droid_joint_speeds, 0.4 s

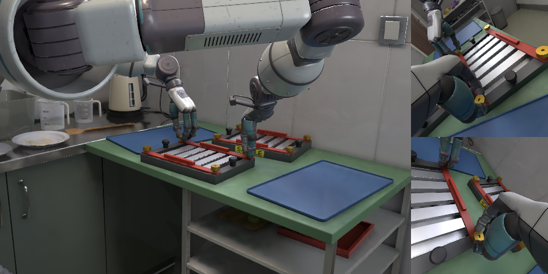R joints 129 42 -126 102 81 -25 18, 746 -103 58, 0 0 -100, 66 75 0, 17, tips 21 39 152, 30 79 155, 6 75 153. L joints 113 51 -103 92 122 -53 -66, 714 182 58, 0 -1 -100, 3 100 -1, 17, tips 22 -39 152, 30 -78 154, 6 -75 154. Torso joints 436. Base. Camera -315 -945 477, 69 67 -27, 71 -71 2

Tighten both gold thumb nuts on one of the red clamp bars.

[-0.16, 0.05, 0.26, 0.20, -1.01, -0.58, 1.49, 0.98, 0.003, 0.004, -0.002, 0.000, 0.000, 0.000, 0.000, 0.000, 0.000, -0.05, -0.18, 0.10, -0.27, 0.14, -0.57, -0.73, 0.98, -0.004, 0.025, 0.010, 0.002, -0.012, 0.005, 0.000, -0.005, 0.003, -0.003, 0.000, 0.000, 0.000]
